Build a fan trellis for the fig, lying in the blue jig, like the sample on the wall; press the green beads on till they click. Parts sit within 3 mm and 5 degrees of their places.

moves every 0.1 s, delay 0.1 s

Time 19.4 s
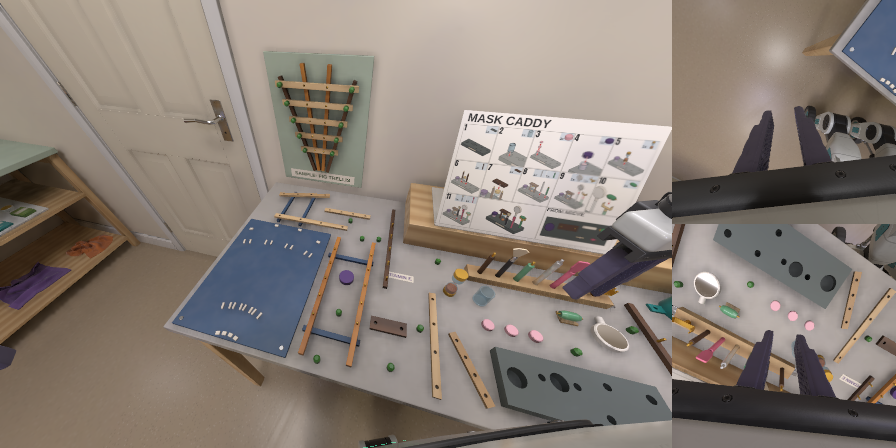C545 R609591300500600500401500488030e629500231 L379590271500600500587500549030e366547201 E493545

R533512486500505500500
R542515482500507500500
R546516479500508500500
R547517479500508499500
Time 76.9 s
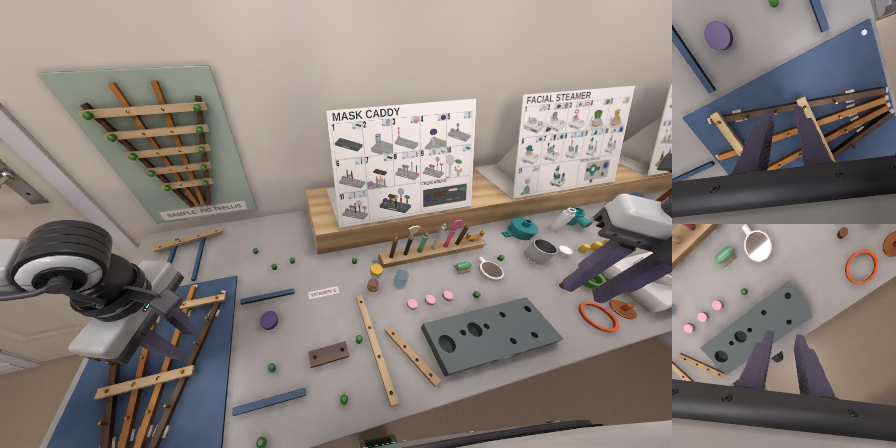C545 R607590300500600500586500449030e638530232 L438615291498600499476499403031e373529254 E493545

L564500520500527499500
L566500513500527498500
L567500508501526498500
L567501502501526498500e555500541
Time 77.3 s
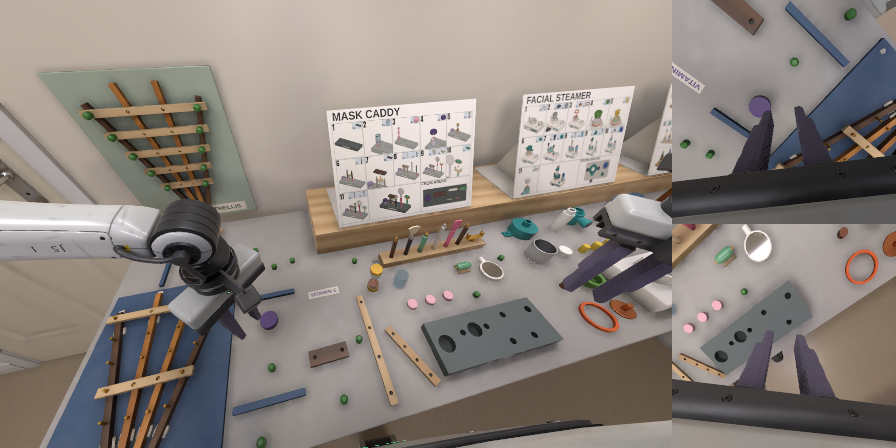C545 R607590300500600500586500449030e638530232 L463615296498600499444498417031e394529279 E493545

L567501498501527499500
L566500494500527499500
L566501490500526498500
L566502490500526498500
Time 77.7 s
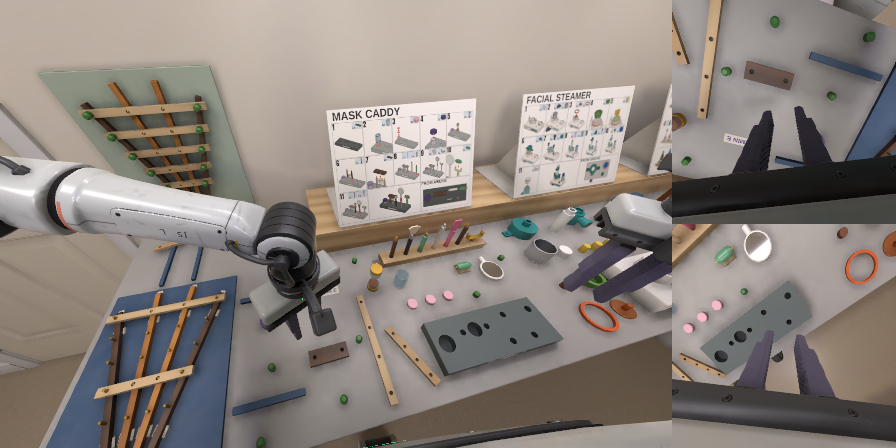C545 R607590300500600500586500449030e638530232 L492615293499600499416499446031e420530293 E493545

L565505490501525499500
L562511490501521499500
L554517491501515499500
L533522495500508498500
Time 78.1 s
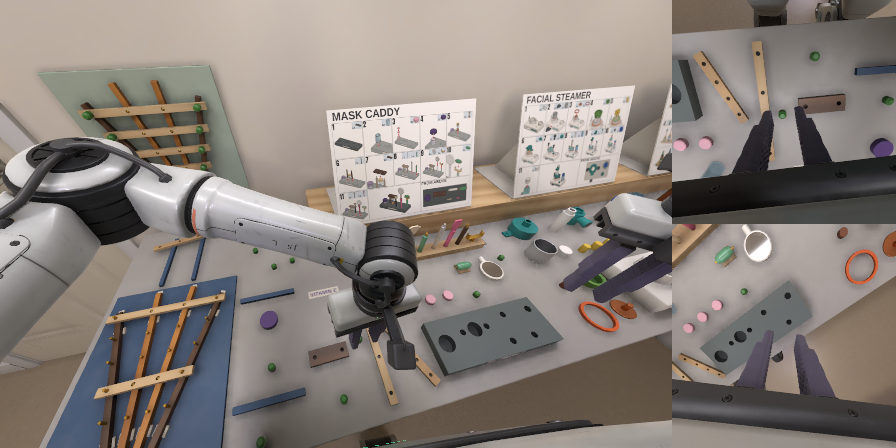C545 R607590300500600500586500449030e638530232 L519619288499600500403499475031e447535296 E493545

L512523499
L502515502501500499500
hold
hold
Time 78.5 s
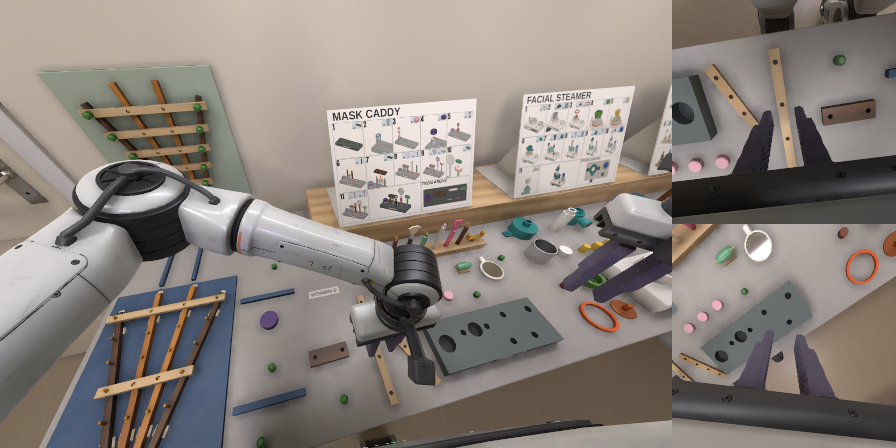C545 R607590300500600500586500449030e638530232 L522626288500600500403500477031e451539296 E493545

L499500501
hold
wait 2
L500500501
hold
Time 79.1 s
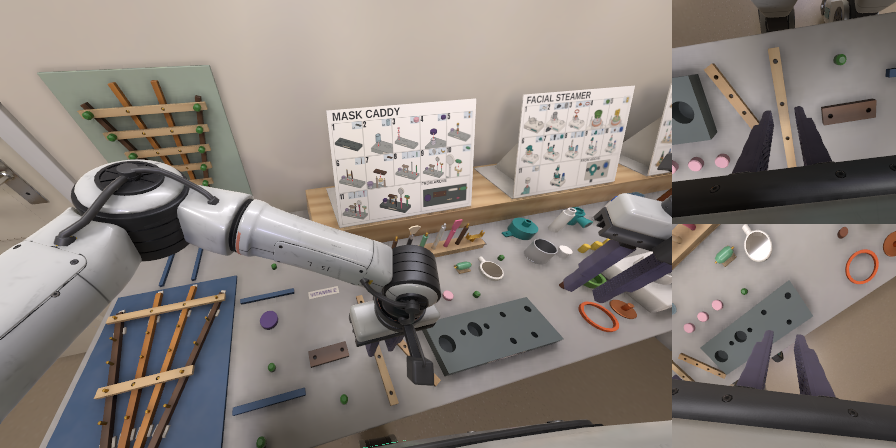C545 R607590300500600500586500449030e638530232 L522626288500600500403500477031e450538296 E493545

hold
hold
L500510501
L500519502
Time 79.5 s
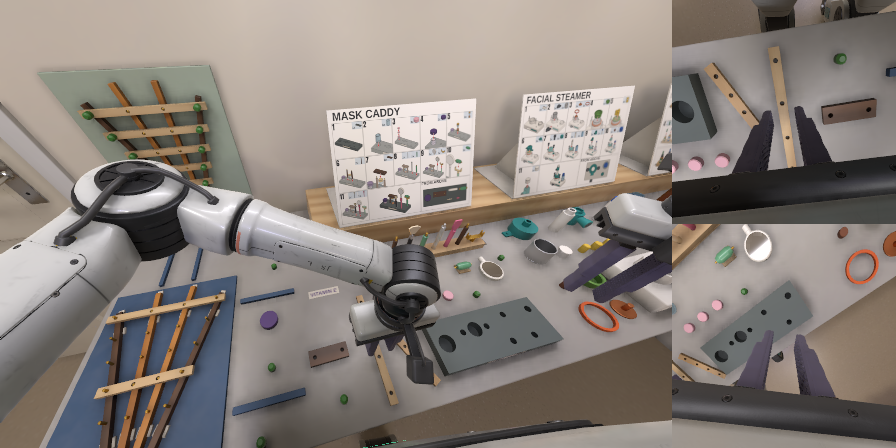C545 R607590300500600500586500449030e638530232 L522627289500600500403500477031e450539296 E493545

L501523501
L500521500
L500513500
hold
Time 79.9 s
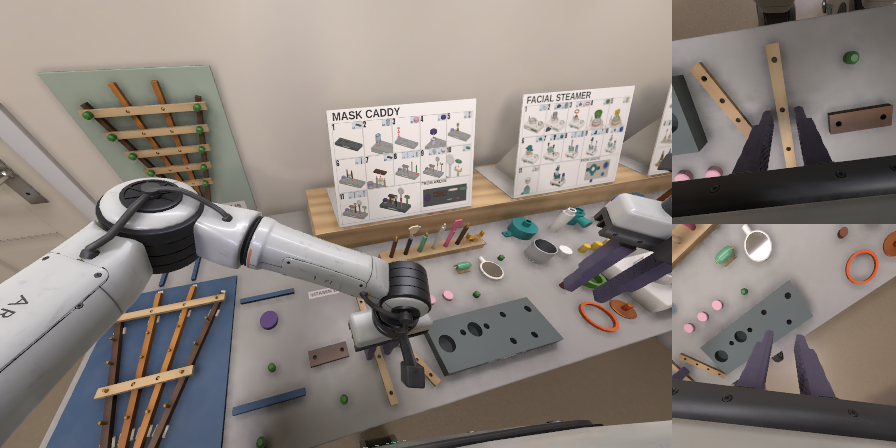C545 R607590300500600500586500449030e638530232 L522636289500600500403500477031e452544295 E493545

hold
L500499500500500500470
hold
hold
hold
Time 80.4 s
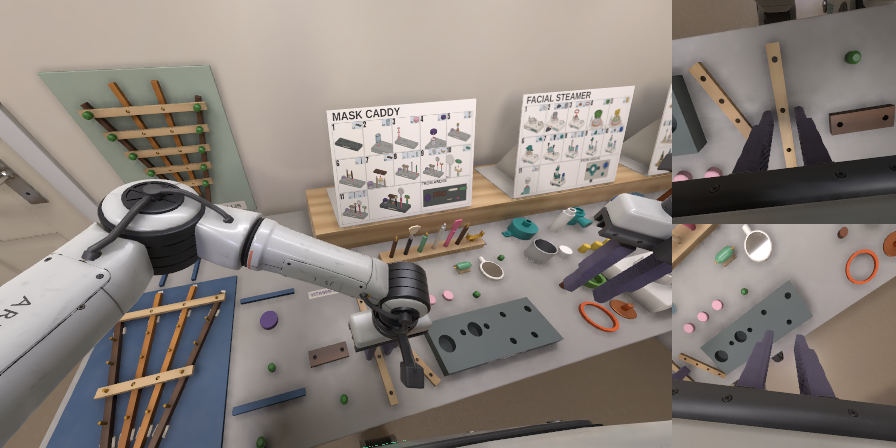C545 R607590300500600500586500449030e638530232 L522635289500600500403500477031e452544295 E493545

hold
hold
hold
hold
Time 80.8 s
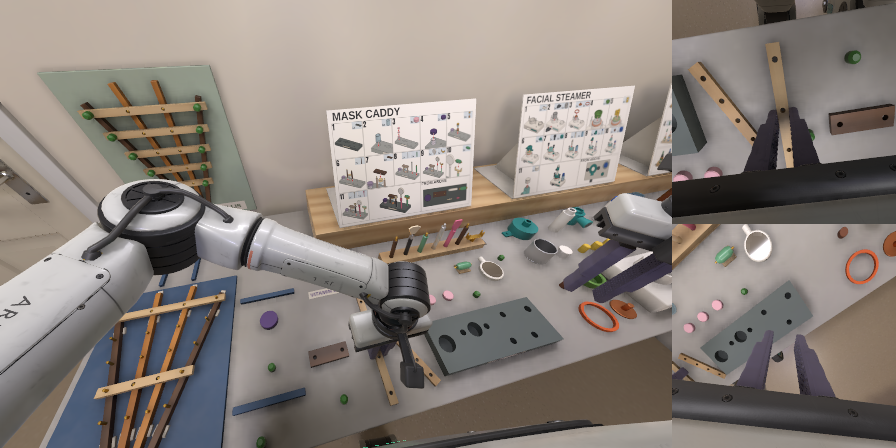C545 R607590300500600500586500449030e638530232 L522635289500600500403500477015e452544295 E493545

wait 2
L500490500
L499478500500501500500
L492465501500502500500e488476503
L483458501499505500500
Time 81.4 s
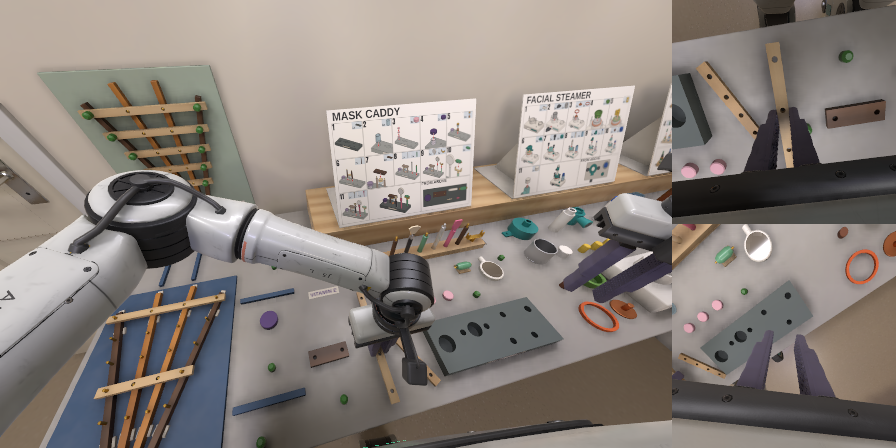C545 R607589300500600500586500449030e638530232 L520623289500600501402500479015e449538296 E493545

L465464502499512500500
L448477503499518500500
L439489504499522500500
L437496505500524501500
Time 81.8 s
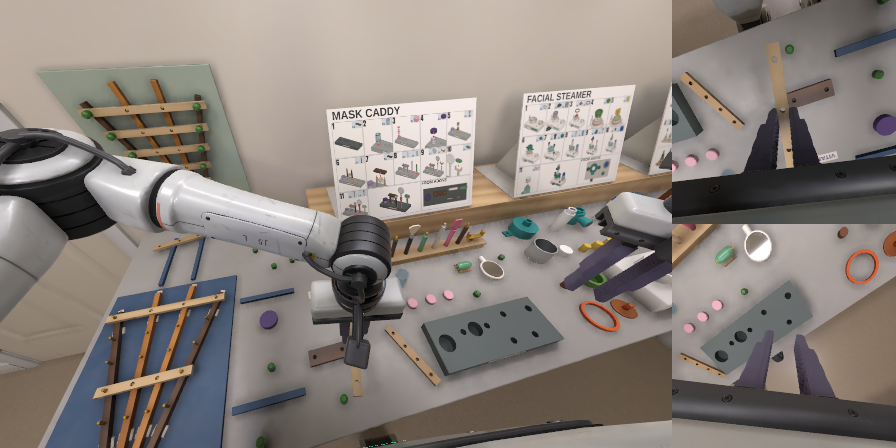C545 R607589300500600500586500449030e638530232 L498614291501600500400501507015e427530295 E493545

L437500504500525501500
L437501504499525501500
L436501505499524501500e443494471
L436501505500524501500
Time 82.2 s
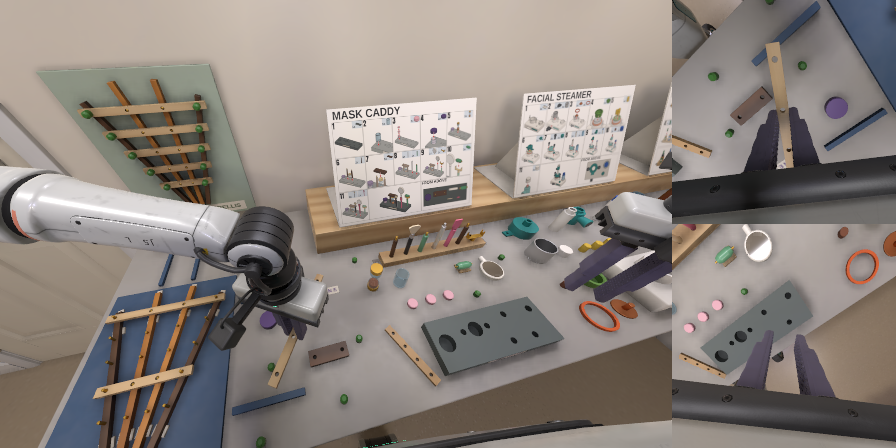C545 R607589300500600500586500449030e638530232 L473614293501600500408501539015e401528284 E493545

L437500504500525501500
L437500504500525501500
L437500504500524501500
L438501504500524501500e464501452
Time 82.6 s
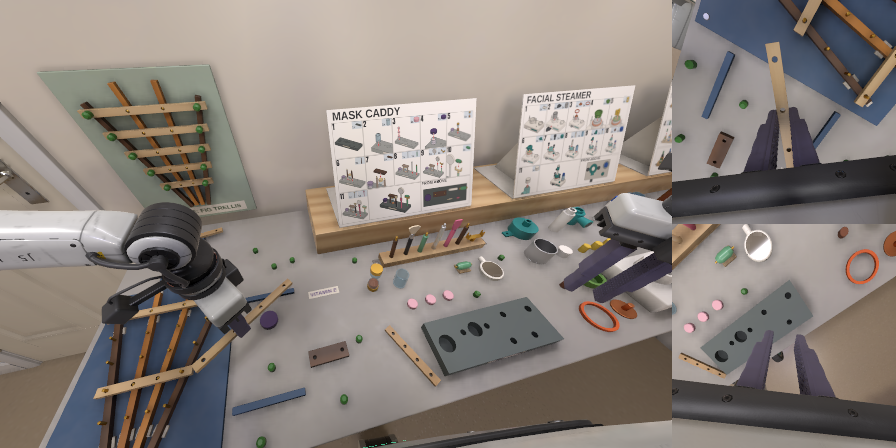C545 R607589300500600500586500449030e638530232 L446615294501600500428501570015e379529264 E493545

L437501505500525501500e471500452
L437500505500525501500
L438501504500525500500
L439503505500523500500
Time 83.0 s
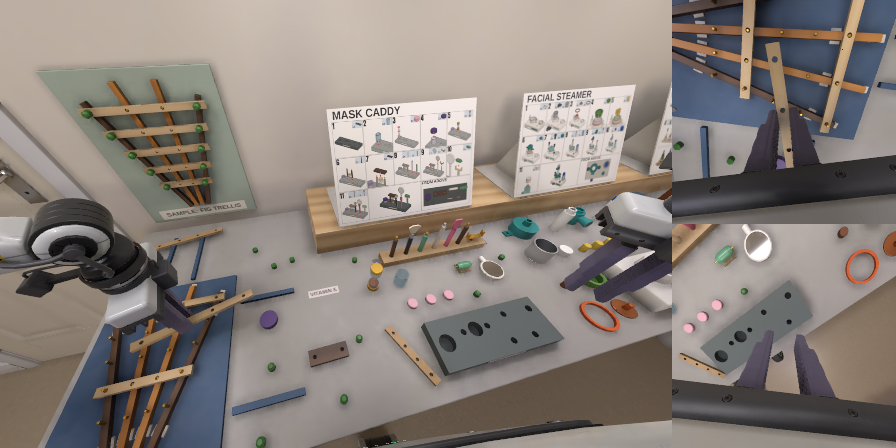C545 R607589300500600500586500449030e638530232 L418615296501600500459501591015e367530243 E493545

L443508504500518501500
L452514504500512502500
L471518502500506501500
L490518501e501500503
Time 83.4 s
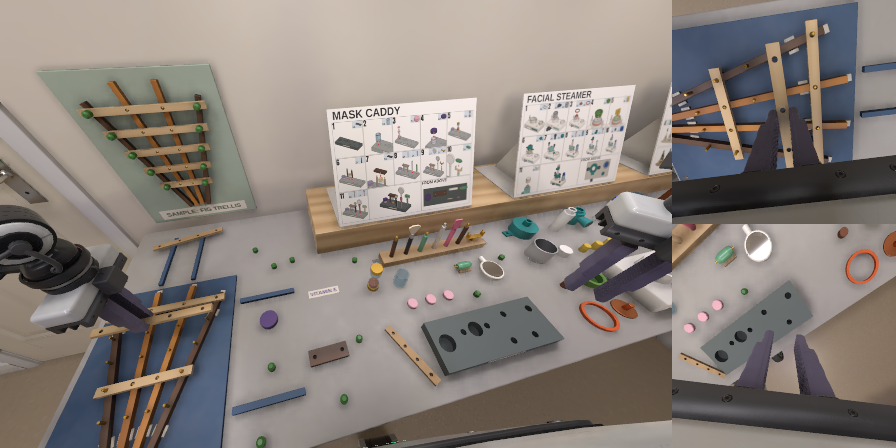C545 R607589300500600500586500449030e638530232 L398621297501600499477501597015e365534233 E493545

L499511501e501497504
Le500499501
L501500500
hold
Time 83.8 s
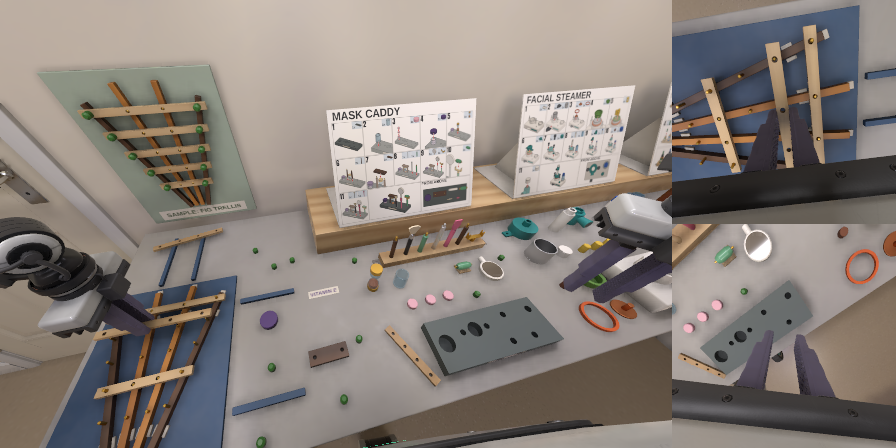C545 R607589300500600500586500449030e638530232 L398623298501600500477500597015e365534234 E493545

hold
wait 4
L500504499
L500507499501500501500
L500507500
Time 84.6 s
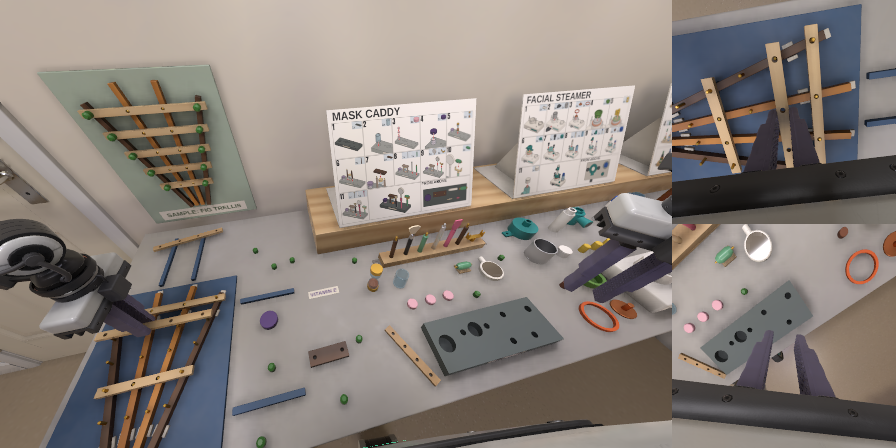C545 R607589300500600500586500449030e638530232 L398625297500600500477500597015e365534234 E493545

L500506500
L500507500
L500508500
L500507500
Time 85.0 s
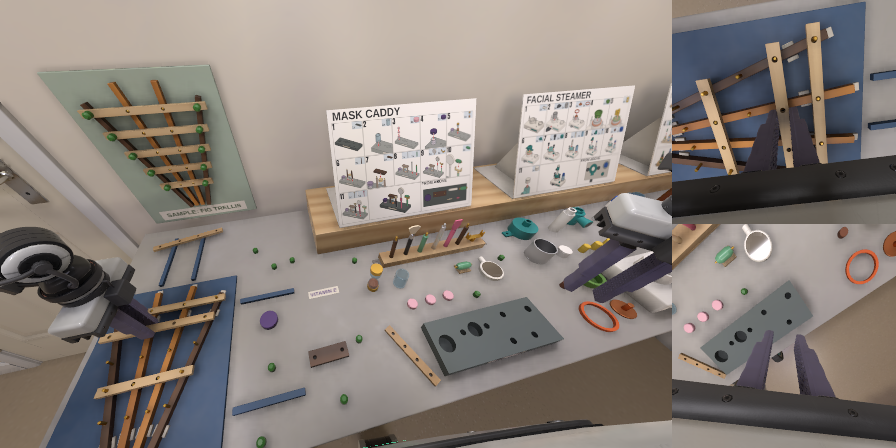C545 R607589300500600500586500449030e638530232 L398628297500600500477500597015e365535235 E493545

L500505500
L500504500
L500504500
L500503500
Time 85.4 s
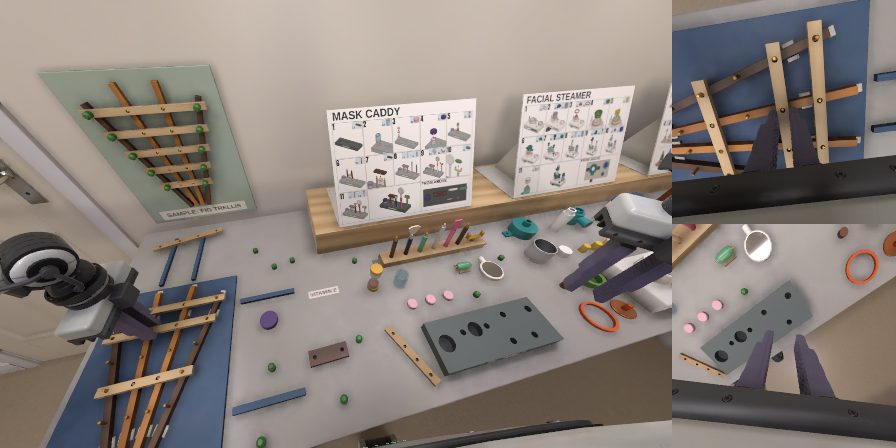C545 R607589300500600500586500449030e638530232 L398630297500600500477499597015e365535235 E493545

hold
hold
L500501500500500500515
hold
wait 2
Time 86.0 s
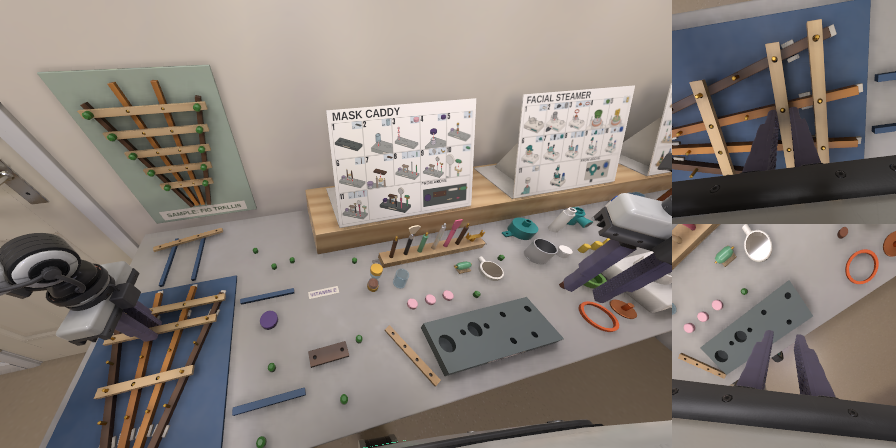C545 R607590300500600500586500449030e638530232 L398631297500600500477500597030e365535236 E493545

hold
hold
L500493500
L500485500
L500476500
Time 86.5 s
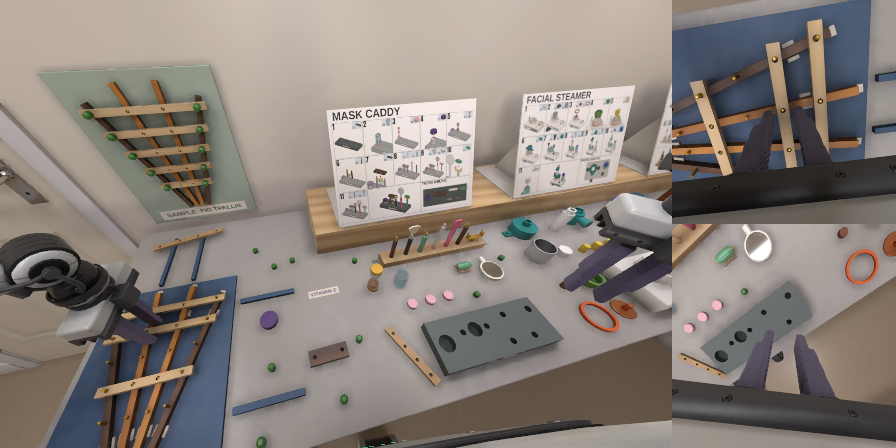C545 R607589300500600500586500449030e638530232 L398627297500600501477499597030e365535234 E493545

L500471500
L500474500
L500482500
L500491500
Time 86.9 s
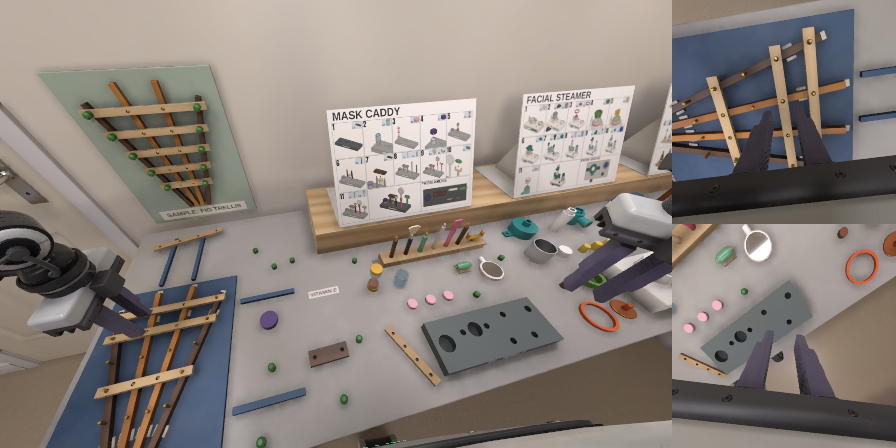C545 R607590300500600500586500449030e638530232 L398617297500600501477499597030e365533232 E493545

hold
hold
hold
B499500496
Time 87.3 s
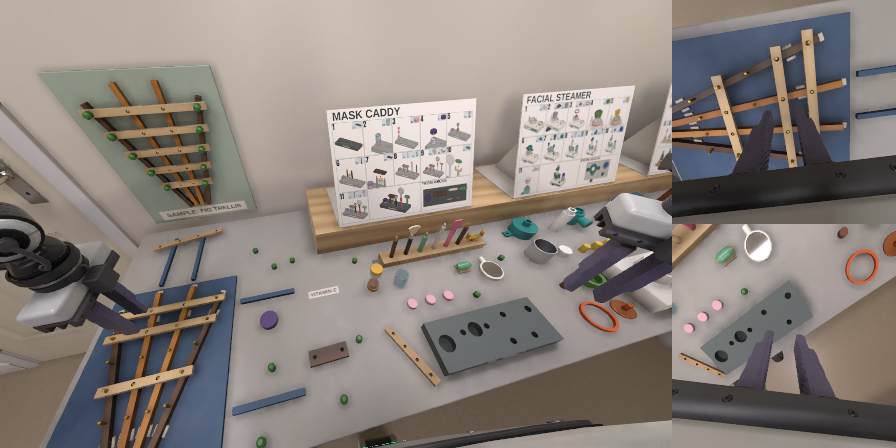C545 R607589300500600500586500449030e638530232 L398616297500600501477499597030e365533232 E493545

B498500485
B495500469
R501500499 L501500501 B492500454
B490501442
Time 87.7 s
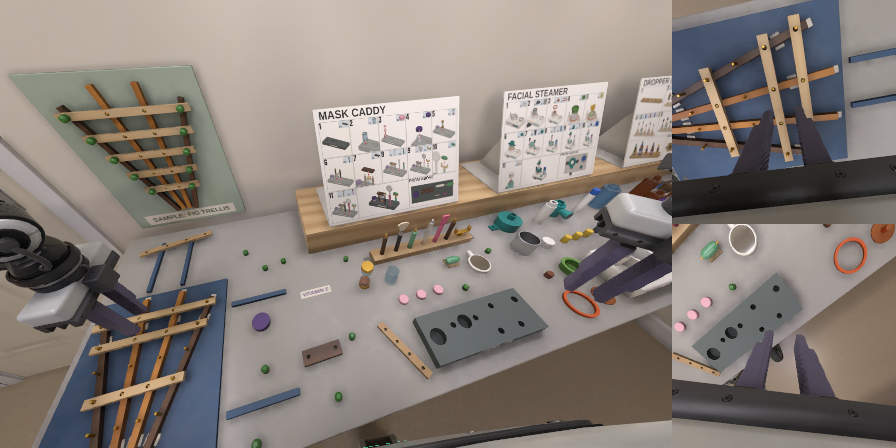C545 R607589300500600500586500449030e638530232 L398616298500600500477500597030e365533232 E493545

R501500499 L501499500 B489501435
B488501432
B488500433
B490500439
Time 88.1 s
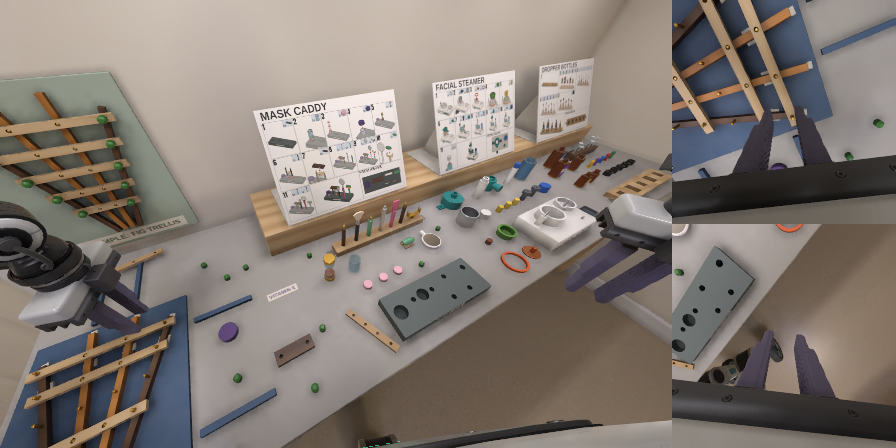C545 R608590300500600500586500449030e637530235 L399616298500600500477500597030e364533230 E493545

B491501448
B493501461
B496500477
L499500500 B499500492
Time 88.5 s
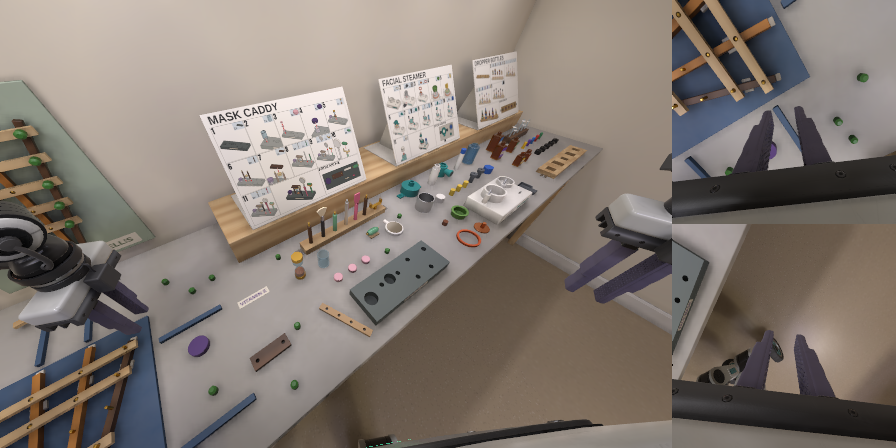C545 R608589300500600501586500449030e638530232 L398616298500600500477500597030e365533233 E493545

R499500502 L499501500
hold
hold
hold
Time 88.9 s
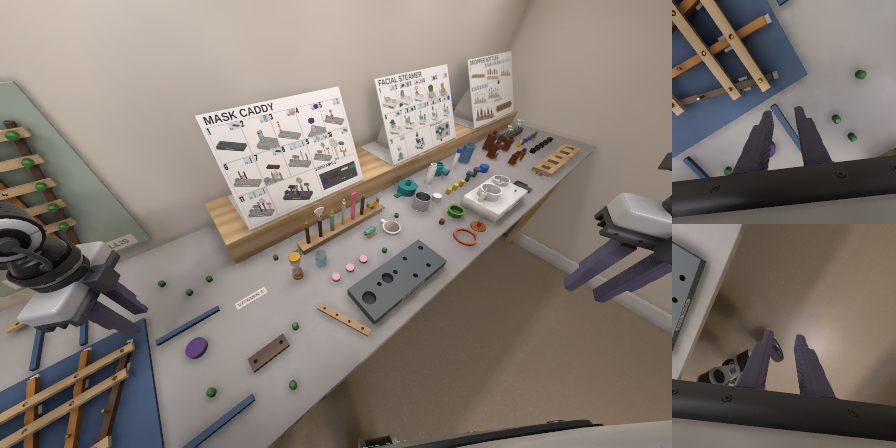C545 R607589300500600500586500449030e638530232 L398616298500600501477499597030e365533232 E493545

B500500498
B500500488
B500500476
B500500471
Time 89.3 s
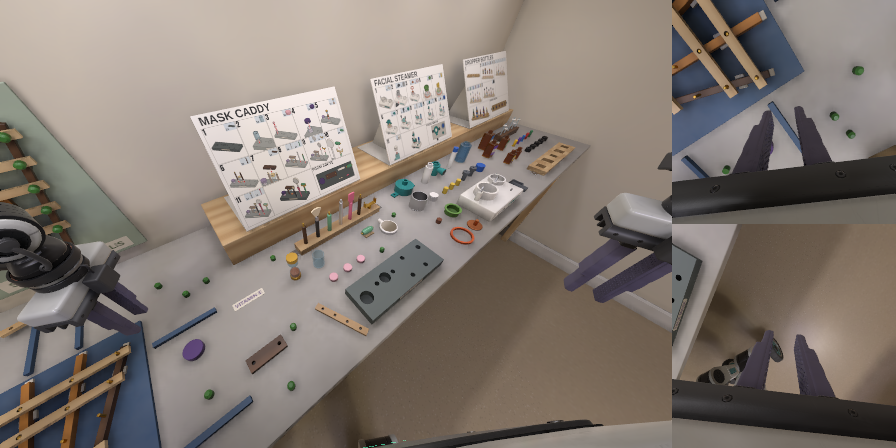C545 R607589300500600500586500449030e638530234 L398616297500600501477499597030e364533230 E493545

B500500481
B497500494
B491500501
B488500501
